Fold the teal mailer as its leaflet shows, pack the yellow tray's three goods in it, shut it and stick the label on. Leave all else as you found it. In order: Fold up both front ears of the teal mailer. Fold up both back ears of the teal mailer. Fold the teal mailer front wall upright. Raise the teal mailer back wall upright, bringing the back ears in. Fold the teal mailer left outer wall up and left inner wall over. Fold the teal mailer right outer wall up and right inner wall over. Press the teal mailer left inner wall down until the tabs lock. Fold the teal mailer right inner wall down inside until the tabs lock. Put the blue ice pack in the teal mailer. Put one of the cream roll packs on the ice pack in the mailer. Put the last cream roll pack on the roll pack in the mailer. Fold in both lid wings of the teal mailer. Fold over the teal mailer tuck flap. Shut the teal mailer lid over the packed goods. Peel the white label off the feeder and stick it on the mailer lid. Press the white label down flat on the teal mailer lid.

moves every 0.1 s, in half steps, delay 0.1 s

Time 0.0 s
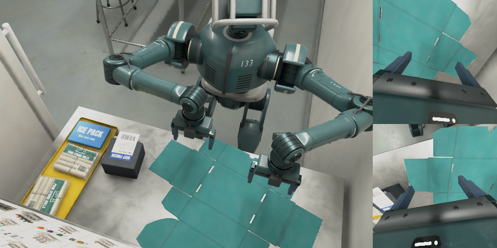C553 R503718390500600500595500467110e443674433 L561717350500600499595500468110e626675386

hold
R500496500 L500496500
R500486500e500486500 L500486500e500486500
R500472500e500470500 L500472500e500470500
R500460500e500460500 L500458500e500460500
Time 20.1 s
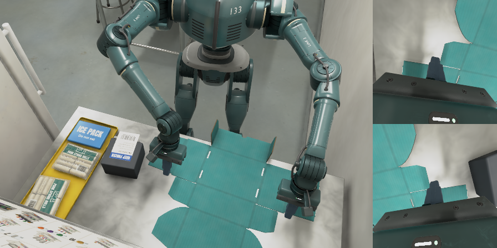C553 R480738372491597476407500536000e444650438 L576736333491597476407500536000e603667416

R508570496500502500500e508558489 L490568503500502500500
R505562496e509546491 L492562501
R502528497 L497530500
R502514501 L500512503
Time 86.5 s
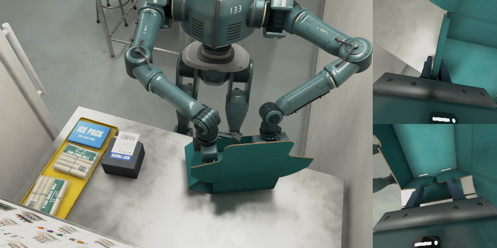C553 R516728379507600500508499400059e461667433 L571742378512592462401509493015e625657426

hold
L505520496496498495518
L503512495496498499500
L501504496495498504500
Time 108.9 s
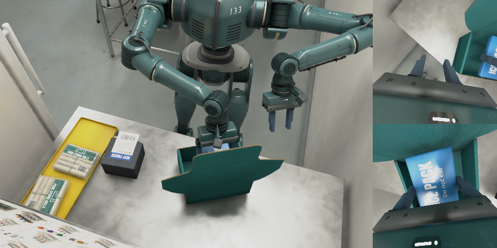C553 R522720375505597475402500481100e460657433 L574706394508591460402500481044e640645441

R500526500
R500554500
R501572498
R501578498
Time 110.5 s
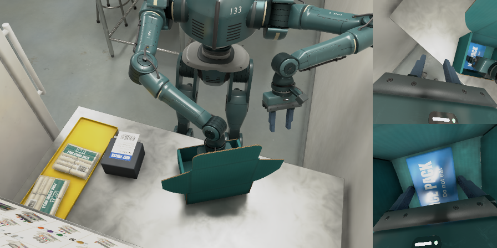C553 R522749374505597475402500481110e463673433 L574706394508591460402500481044e640645441

R499422502e487452498
R499404502e484442501
R499402504e485442504
R494404508
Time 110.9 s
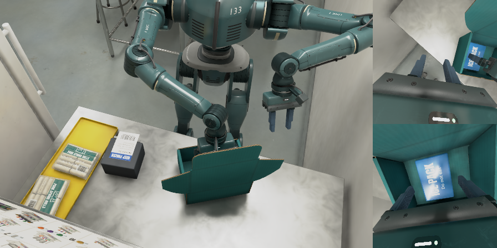C553 R522729375505597475402500481110e460661433 L574705394508591460402500481044e640645441

R486406512
R465420522
R441440531
R424464542
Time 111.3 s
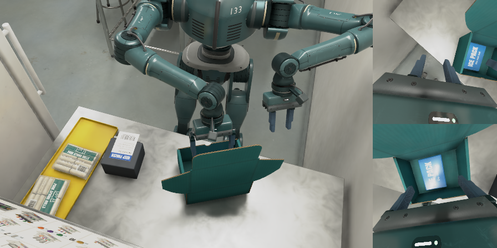C553 R514712379505597475402500481110e450651436 L574706394508591460402500481044e640645441

R416482549
R417494551
R416498553
R416502556
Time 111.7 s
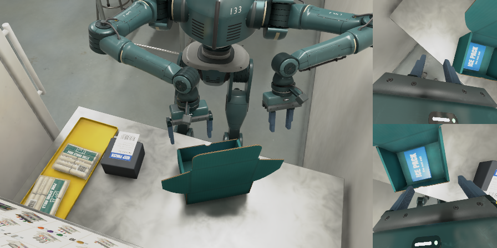C553 R496709390505597475402501481110e431649445 L574706394508591460402500481044e640645441

R416502556
R418504552e428496564
R417504554e431500569
R419502555
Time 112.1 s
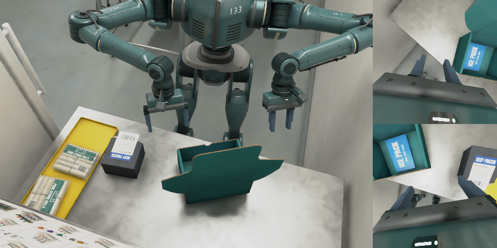C553 R478710403505597475402501481110e414649460 L574706394507591460402500481044e640644441

R419502555
R419504555
R425504550
R454502531
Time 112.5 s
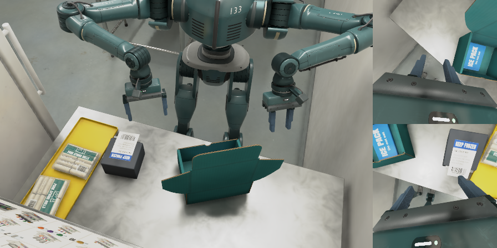C553 R461710415506597475402501481110e401653478 L574706394508591460402500481044e640644441

R486500510
R500500500
hold
hold
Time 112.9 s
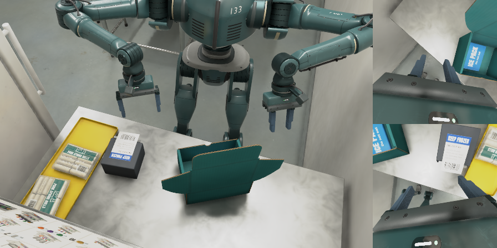C553 R459710416505597475402501481110e400654480 L574706394508591460402500481044e640644441

B501497505
B502491514
B504484524
B506479533
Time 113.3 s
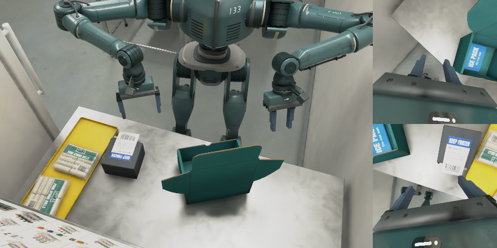C553 R459710413506597475403501478110e398654475 L575706396509591460403500477044e639644445

B508474541
B509471546
B510468551
B511466554
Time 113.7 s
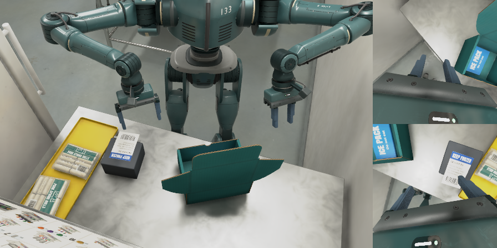C553 R461710402510597477407501464110e392654455 L578706401514591462407500464044e635644459

B511466554
B510467553
B509469549
B508472544
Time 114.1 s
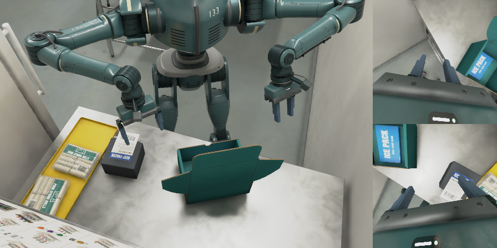C553 R464710390513597479414501450110e388654430 L580706407521591465414500449044e627644474

B507476538
B506481530
B504487520
B502494511
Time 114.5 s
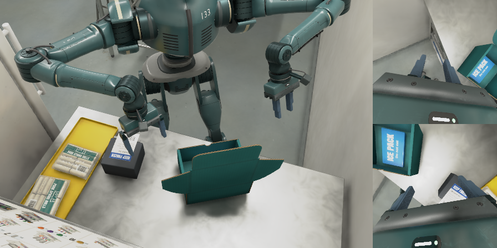C553 R467710382515597480419501442110e387654416 L581706411524591467419500441044e621644482

hold
hold
hold
hold
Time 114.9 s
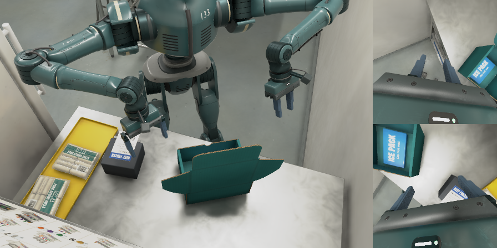C553 R468710382515597480419501441110e388654415 L582706412524591467419500441044e621644482

R458506504500492500500
R418510508500484500500
R400512513500480500500
R403512512500480500500
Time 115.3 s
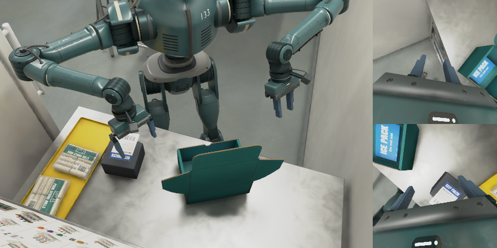C553 R454712384518597481425501434110e377658427 L581705412524591467419500441044e621644482

R403514509500480500500
R404514510499480502500
R404514510499480502500
R403514509500480500500
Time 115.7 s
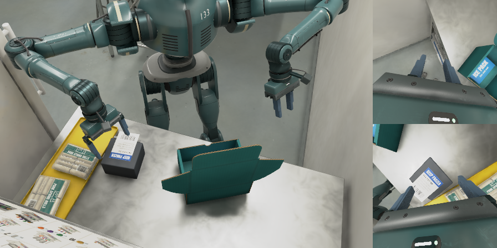C553 R433715386520597484436500423110e366664446 L582706412524591467419500441044e621644482

R403516509502482501500
R404518510500480503500e487524567
R497500500500498500500
hold
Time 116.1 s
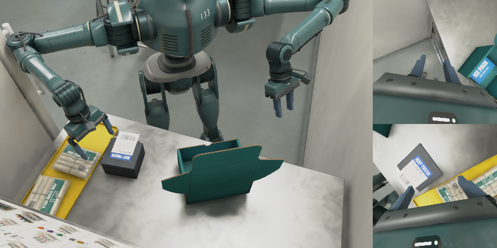C553 R425716387521597485441501419110e364666452 L582706412524591467419500441044e621644482

hold
hold
hold
hold
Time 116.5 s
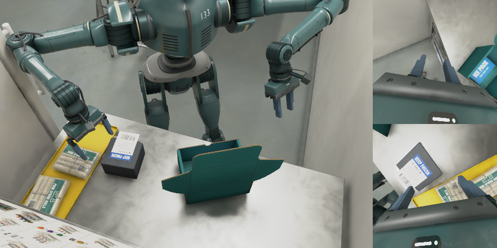C553 R425716387521597485441501419110e364666452 L582706412524591467419500441044e621644482

B500505496
B500514491
B501522485
B501527482
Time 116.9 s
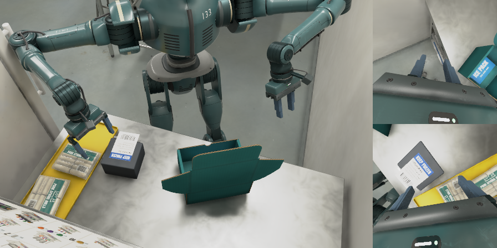C553 R426716390521597485439501421110e368666457 L584705411523591466418500443044e625644480

B501528480
B501526481
B501521485
B501515490
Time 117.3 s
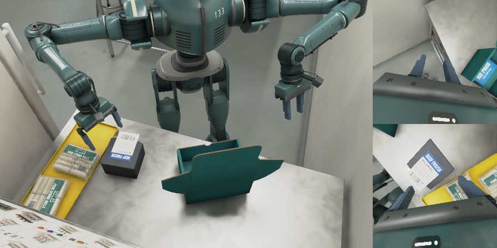C553 R432716396520597483434501425110e377666466 L590706408521591465415500447044e635644475

hold
hold
R497502500
hold
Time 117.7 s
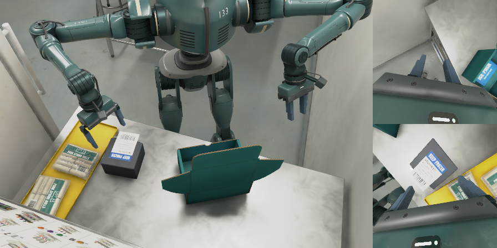C553 R432716397520597483434501425110e378666467 L591705408521591465415500448044e637644475

hold
hold
hold
R463504493500492500500
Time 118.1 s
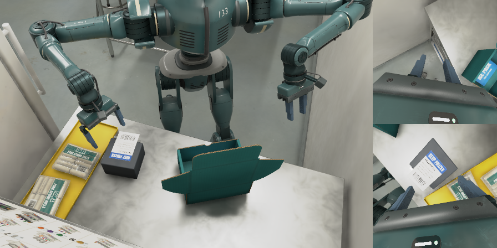C553 R432716397520597483434501425110e378666467 L591706408521591465415500448044e636644475

R427510485500482500500
R414512483500480500500
R414514483499480502500
R416520484499480502500
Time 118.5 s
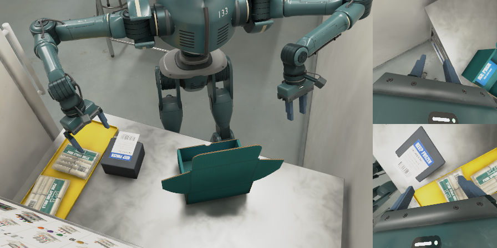C553 R415719394522597486445501416110e378666472 L591706408521591465415500448044e636644475

R420526485500480500500
R429544486500480500500
R447562489499480502500
R466576493499480502500
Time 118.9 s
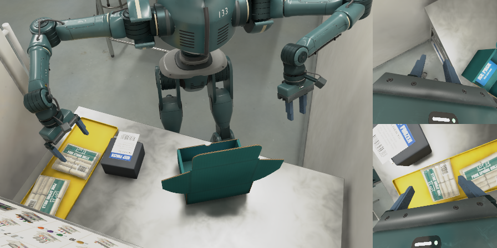C553 R400728391524597490458501409110e378666470 L591706408521591465415500448044e636644475

R480578498499482502500
R491550499499488502500
R497516500
R500500500
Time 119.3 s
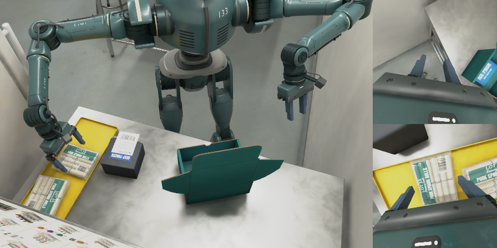C553 R397739391524597492467500406110e378666467 L591706408521591465415500448044e636644475

hold
R500500500497500500500
R500504503490500503500
R500506507481500506500e497510539
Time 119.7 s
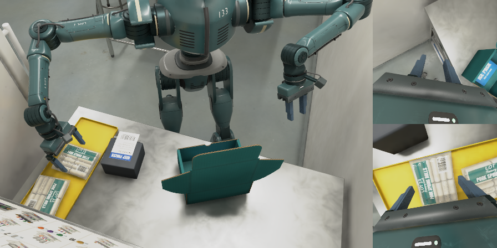C553 R397739391523597489467497406110e378666469 L591706408521591465415500448044e636644475

R499506509477500508500
R499508509477500508500
R499518504487500505500
R500528500
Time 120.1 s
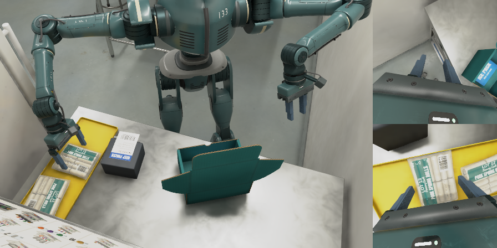C553 R397742393518595474468481407110e377667478 L591705408521591465415500448044e636645475

R500522497
R500510497
R498502496501500498500
R497502493504500498500
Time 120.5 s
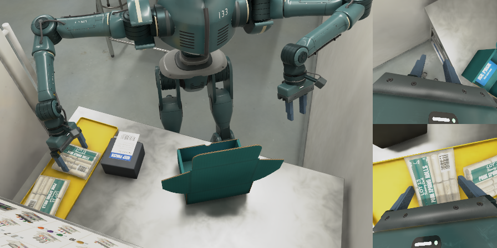C553 R397745392519595475468481407110e377667476 L591706408521591465415500448044e636645475

R499506494513500495500
R500510497520500492500
R500514500520500492500
R500514500516500494500
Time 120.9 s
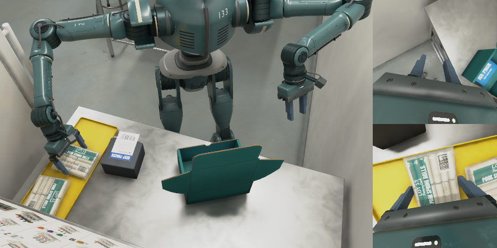C553 R397746391523596486467494406110e378667469 L591706408521591465415500448044e636645475

R500520503515500496500
R500526503514500498500
R500528503512500496500
R499530504512500496500
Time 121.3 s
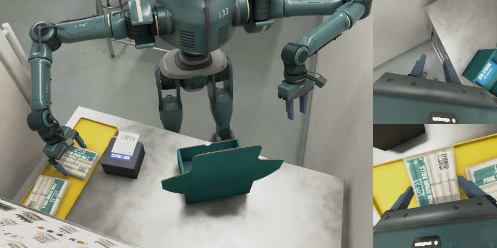C553 R396746391524596490467499406110e379667465 L591706408521591465415499448044e636645475

hold
R501530506
hold
hold
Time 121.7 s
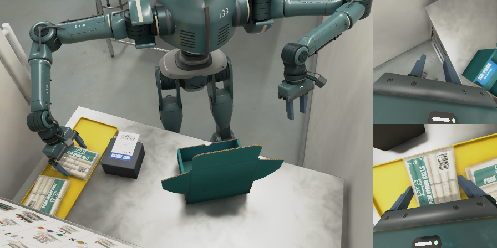C553 R397746391525596490467499406110e379667465 L591706408521591465415499448044e636645475

R499518504506498499500
R499506504502498501500
R501484506
R502460504
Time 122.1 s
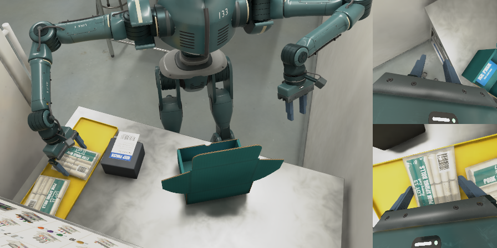C553 R396746391524597490467498405110e378667467 L591706408521591465415500448044e636645475

R502440501501500498500
R502438501
R499460502
hold
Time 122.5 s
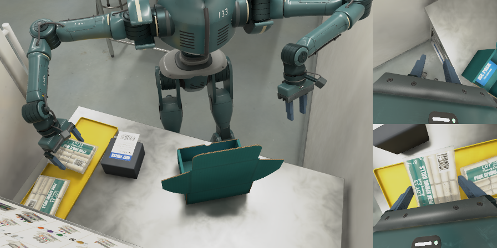C553 R397734391524596490467499406110e378667470 L591705408521591465415500448044e636645475

R500498500
hold
R502492501500502500500
R503454502500514500500
